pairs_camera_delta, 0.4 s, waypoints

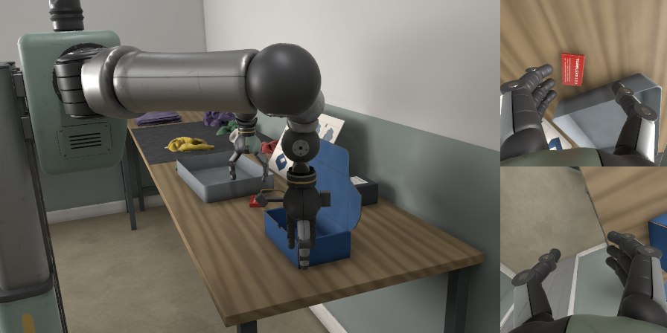R 112 179 981, 5 96 28, 5 -28 96, 73, tips 0 -46 145, 23 44 147, 0 44 147, -23 44 147. L -4 32 1623, 4 96 29, -99 1 11, 90, tips 0 55 145, 23 -53 147, 0 -53 147, -23 -53 147. Base. Camera 1425, -5 -96 -29

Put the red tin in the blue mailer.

R: position x=+0 y=+1 z=-3 rotation rx=+0.2 ry=+0.0 rz=+0.0 thumb thumb_x=+0 thumb_y=+0 thumb_z=+0 index index_x=+0 index_y=+0 index_z=+0 middle middle_x=+0 middle_y=+0 middle_z=+0 ring ring_x=+0 ring_y=+0 ring_z=+0 | L: position x=+1 y=-1 z=-4 rotation rx=+0.2 ry=+0.1 rz=+0.0 grip=+1 thumb thumb_x=+0 thumb_y=+0 thumb_z=+0 index index_x=+0 index_y=+0 index_z=+0 middle middle_x=+0 middle_y=+0 middle_z=+0 ring ring_x=+0 ring_y=+0 ring_z=+0 | base forward=+17 left=+40 turn_left=-3.5
